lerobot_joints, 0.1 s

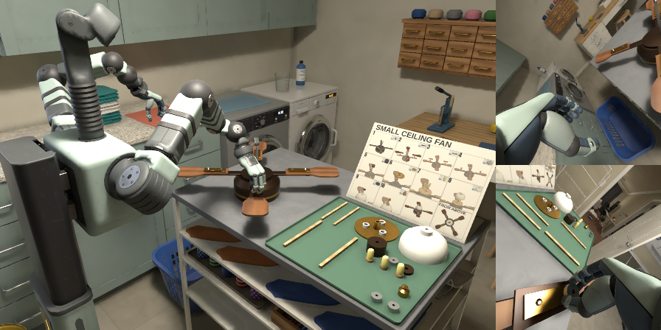R joints 129 -17 26 82 68 -48 77, 500 -149 121, 1 0 -100, -13 -99 0, 19, tips 14 21 104, 19 51 106, 3 53 105, -10 45 102. L joints 170 62 44 123 79 -9 -28, 426 331 282, 0 0 -100, -99 -17 0, 48, tips 13 -9 104, 17 -70 106, 4 -70 105, -10 -71 103. Torso joints 727. Base. Camera -270 -927 712, 62 66 -42, 73 -69 -1
{"right_j1.pos": 128.6, "right_j2.pos": -17.2, "right_j3.pos": 25.8, "right_j4.pos": 82.2, "right_j5.pos": 68.3, "right_j6.pos": -48.0, "right_j7.pos": 76.7, "right_grip.pos": 23, "right_thumb_x.pos": 13.8, "right_thumb_y.pos": 20.5, "right_thumb_z.pos": 104.1, "right_index_x.pos": 18.6, "right_index_y.pos": 51.4, "right_index_z.pos": 106.1, "right_middle_x.pos": 3.0, "right_middle_y.pos": 52.6, "right_middle_z.pos": 105.3, "right_ring_x.pos": -10.1, "right_ring_y.pos": 45.0, "right_ring_z.pos": 101.9, "left_j1.pos": 170.2, "left_j2.pos": 61.8, "left_j3.pos": 43.7, "left_j4.pos": 123.4, "left_j5.pos": 78.8, "left_j6.pos": -8.7, "left_j7.pos": -27.9, "left_grip.pos": 60, "left_thumb_x.pos": 12.7, "left_thumb_y.pos": -9.1, "left_thumb_z.pos": 104.3, "left_index_x.pos": 17.3, "left_index_y.pos": -69.9, "left_index_z.pos": 105.6, "left_middle_x.pos": 3.5, "left_middle_y.pos": -69.5, "left_middle_z.pos": 105.2, "left_ring_x.pos": -10.5, "left_ring_y.pos": -70.6, "left_ring_z.pos": 102.6, "t1.pos": 727.1, "forward.pos": 0.0, "left.pos": 0.0, "turn_left.pos": 0.0}

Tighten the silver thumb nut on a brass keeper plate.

{"right_j1.pos": 127.3, "right_j2.pos": -18.0, "right_j3.pos": 24.8, "right_j4.pos": 79.0, "right_j5.pos": 70.2, "right_j6.pos": -52.0, "right_j7.pos": 77.9, "right_grip.pos": 5, "right_thumb_x.pos": 13.8, "right_thumb_y.pos": 28.0, "right_thumb_z.pos": 102.8, "right_index_x.pos": 17.7, "right_index_y.pos": 45.2, "right_index_z.pos": 104.0, "right_middle_x.pos": 3.3, "right_middle_y.pos": 48.9, "right_middle_z.pos": 104.1, "right_ring_x.pos": -10.1, "right_ring_y.pos": 44.9, "right_ring_z.pos": 102.0, "left_j1.pos": 170.4, "left_j2.pos": 62.1, "left_j3.pos": 43.7, "left_j4.pos": 123.5, "left_j5.pos": 79.0, "left_j6.pos": -8.7, "left_j7.pos": -28.0, "left_grip.pos": 60, "left_thumb_x.pos": 12.6, "left_thumb_y.pos": -8.8, "left_thumb_z.pos": 104.1, "left_index_x.pos": 17.9, "left_index_y.pos": -70.3, "left_index_z.pos": 104.8, "left_middle_x.pos": 3.3, "left_middle_y.pos": -70.0, "left_middle_z.pos": 105.7, "left_ring_x.pos": -10.4, "left_ring_y.pos": -70.7, "left_ring_z.pos": 102.6, "t1.pos": 727.2, "forward.pos": 0.1, "left.pos": 0.1, "turn_left.pos": 0.0}
